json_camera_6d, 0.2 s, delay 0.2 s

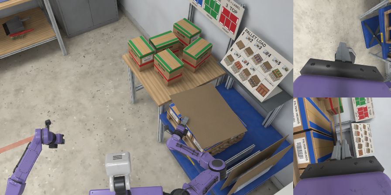R 262 145 1786, 47 -68 56, 5 -62 -78, 7. L -472 247 1512, 18 27 94, 98 -10 -16, 0. Base. Camera 1705, -2 -60 -80
{"right": {"position": [0.262, 0.145, 1.786], "rotation": [-0.879, -0.401, 0.259, 0.051, -0.618, -0.784], "gripper": 0.007}, "left": {"position": [-0.472, 0.247, 1.512], "rotation": [-0.055, -0.957, 0.286, 0.982, -0.104, -0.159], "gripper": 0.000}, "base": [0.000, 0.000, 0.000]}

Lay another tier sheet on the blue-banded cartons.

{"right": {"position": [0.246, 0.167, 1.816], "rotation": [-0.905, -0.334, 0.262, -0.014, -0.593, -0.805], "gripper": 0.000}, "left": {"position": [-0.472, 0.247, 1.512], "rotation": [-0.055, -0.957, 0.286, 0.982, -0.104, -0.159], "gripper": 0.000}, "base": [0.000, 0.000, 0.000]}
